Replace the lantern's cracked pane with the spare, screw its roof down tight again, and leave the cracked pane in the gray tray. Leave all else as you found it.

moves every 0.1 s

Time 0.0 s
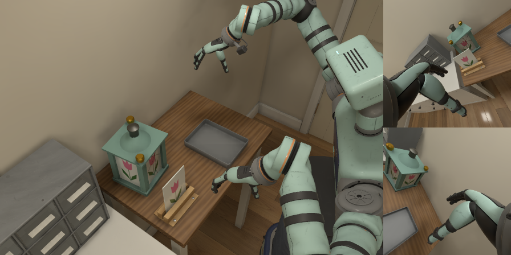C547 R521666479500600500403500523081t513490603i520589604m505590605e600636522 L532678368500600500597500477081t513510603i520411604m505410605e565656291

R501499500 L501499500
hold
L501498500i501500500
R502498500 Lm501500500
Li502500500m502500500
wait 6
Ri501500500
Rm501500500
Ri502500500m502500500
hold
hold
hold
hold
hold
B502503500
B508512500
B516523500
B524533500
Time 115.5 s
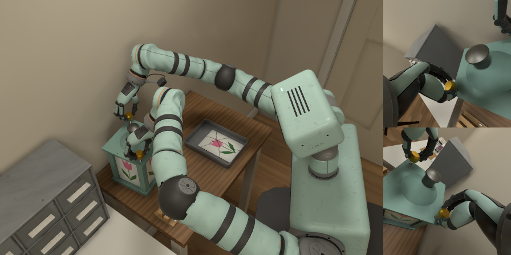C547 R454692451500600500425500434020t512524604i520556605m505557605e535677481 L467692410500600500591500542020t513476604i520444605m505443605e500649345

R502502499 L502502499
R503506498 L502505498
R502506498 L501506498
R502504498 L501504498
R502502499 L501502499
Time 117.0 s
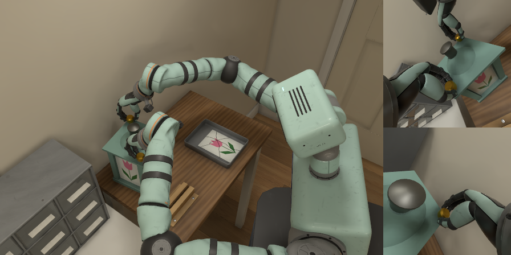C547 R454696450500600500406500534020t513524604i520556605m505557605e538671484 L467695410500600499581499442020t513476604i520444605m505443605e491671326

R501499499499553500500 L500499499500554500500
R501499500500554500500 L500499499501553500500t499489497i499506499
R501499500501554500500 L501499499501554500500
R501499500501553500500 L501499499500554500500
R502500500500553500500e479477444 L501499500500553500500e504503531
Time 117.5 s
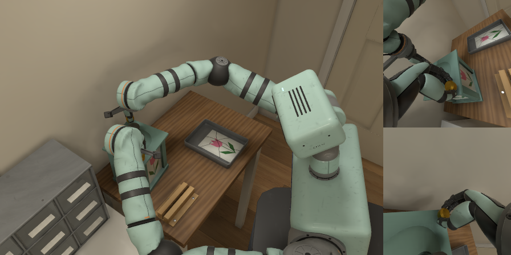C547 R454696450500600500480500598020t513524604i520556605m505556605e527658465 L467695409500600499492499400020t513476604i520443605m505443605e491682326

R502500500500550500500e482480438 L501499500500549500500
R502498500501531501500 L501499500501531500500
R502497500501510501500 L502499501500511500500
hold
L502499500
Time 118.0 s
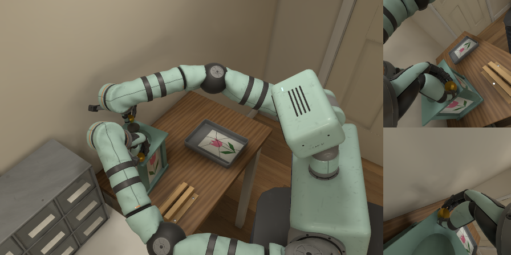C547 R454696450500600500518500598020t513524604i520556605m505556605e522652448 L467696410501600500455501411020t512476604i520444605m505443605e492680336

Rt501510497i499496499m500496499 L502499500500499501500t500491498i500504499m500504499
Rt500503500i500498500m500499500 Lt500497500i500501500m500501500
R502497500500495500500t500499500i500501500m500501500e501498500 L501499499500495500500t500501500i500499500m500499500
R502497500500478500500t500499500i500501500m500501500e508492519 L501499499499478500500t500501500i500498500m500499500
R503498500500461500500t500499500i500502500m500502500 L501499499499461500500t500502500i500498500m500498500
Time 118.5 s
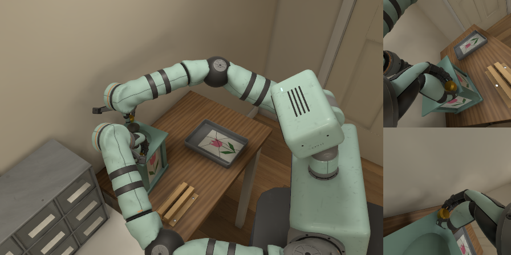C547 R454696450500600501494499600024t513521605i520557605m505557605e524650453 L467696410500600499478499402024t512478604i520442605m505442605e491682332

R503499499500451500500t500498500i500503500m500503500 L502498500500451500500t500502500i500498500m500497500
R502498499499447500500t500495500i500505500m500505500e520520551 L502498500501447501500t500504500i499496500m500496500
R501498500499446500500i500505500 L501498500501447501500e499488488
R501498501500446500500 L501498500501446500500t501504500i500497500
R501499501500446500500i500501500 L501498500501446500500
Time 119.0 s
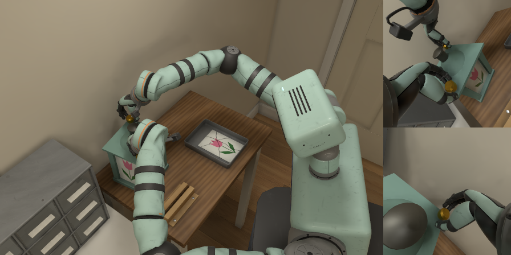C547 R454696450501600501412500548034t513517605i520563605m505562605e536658479 L467696410500600499571500430032t512482604i520438605m505438605e490676322

R501499500499446500500 L501498500501446500500
R501498500499445500500 L502498500500446500500
R501498500499445501500 L502498499500446500500
R501498501499446501500 L501498499500446500500
R501499500499450500500 L501497499500449500500
